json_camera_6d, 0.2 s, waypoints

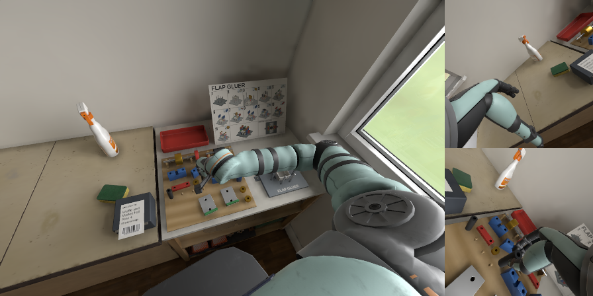R -68 100 608, -6 64 76, -52 -67 53, 10, tips 13 29 104, 18 54 105, 3 50 105. L -502 216 250, -4 65 76, 46 69 -56, 81, tips 13 10 103, 18 -89 104, 3 -90 105. Base. Head -27 44. Camera 1385, 5 -65 -76
{"right": {"position": [-0.068, 0.100, 0.608], "rotation": [-0.850, 0.369, -0.375, -0.523, -0.670, 0.527], "gripper": 0.010, "thumb": [0.013, 0.029, 0.104], "index": [0.018, 0.054, 0.105], "middle": [0.003, 0.050, 0.105]}, "left": {"position": [-0.502, 0.216, 0.250], "rotation": [0.887, -0.325, 0.330, 0.460, 0.688, -0.561], "gripper": 0.081, "thumb": [0.013, 0.010, 0.103], "index": [0.018, -0.089, 0.104], "middle": [0.003, -0.090, 0.105]}, "base": [0.000, 0.000, 0.000], "head": [-0.477, 0.771]}

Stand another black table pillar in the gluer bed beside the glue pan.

{"right": {"position": [-0.005, 0.095, 0.615], "rotation": [-0.851, 0.371, -0.372, -0.523, -0.666, 0.531], "gripper": 0.000, "thumb": [0.013, 0.036, 0.102], "index": [0.018, 0.049, 0.104], "middle": [0.003, 0.047, 0.104]}, "left": {"position": [-0.501, 0.216, 0.249], "rotation": [0.886, -0.324, 0.331, 0.461, 0.687, -0.561], "gripper": 0.081, "thumb": [0.013, 0.010, 0.103], "index": [0.018, -0.089, 0.104], "middle": [0.003, -0.090, 0.105]}, "base": [0.000, 0.000, 0.000], "head": [-0.477, 0.771]}
